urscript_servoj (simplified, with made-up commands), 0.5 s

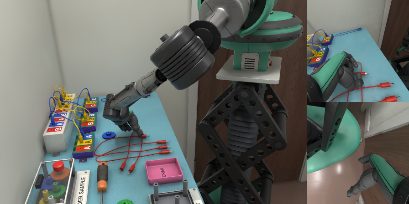R joints -3 21 -68 33 20 -20 51, -21 -270 450, -68 -6 -73, 73 -6 -68, 96, tips 15 -12 123, 21 106 124, 4 106 125, -13 107 122, -28 104 102. L joints 15 76 -53 102 123 -40 -52, 302 255 826, -33 -31 -89, -68 73 0, 9, tips 18 -30 106, 18 -64 108, 7 -44 74, -10 -40 66, -21 -39 59. Torso joints 350. Base. Camera -103 953 1319, 40 -81 -42, -90 -43 -3
right: servoj([-0.0537, 0.3657, -1.1954, 0.5827, 0.3574, -0.3417, 0.8818])
right: rq_move(0)
right: set_thumb([0.015, -0.012, 0.123])
right: set_index([0.021, 0.106, 0.124])
right: set_middle([0.004, 0.106, 0.125])
right: set_ring([-0.013, 0.107, 0.122])
right: set_little([-0.028, 0.104, 0.102])
left: servoj([0.2674, 1.3321, -0.9315, 1.7758, 2.1469, -0.6930, -0.9027])
left: rq_move(232)
left: set_thumb([0.018, -0.030, 0.106])
left: set_index([0.018, -0.064, 0.108])
left: set_middle([0.007, -0.044, 0.074])
left: set_ring([-0.010, -0.040, 0.066])
left: set_little([-0.021, -0.039, 0.059])
set_torso([0.350])
set_base([0.000, 0.000, 0.0000])

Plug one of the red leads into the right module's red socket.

left: servoj([0.2178, 1.4602, -0.8765, 1.9003, 2.3175, -0.7681, -1.1047])
left: rq_move(132)
left: set_thumb([0.015, -0.005, 0.123])
left: set_index([0.015, -0.089, 0.124])
left: set_middle([0.006, -0.044, 0.074])
left: set_ring([-0.010, -0.041, 0.066])
set_base([0.000, 0.000, -0.0003])
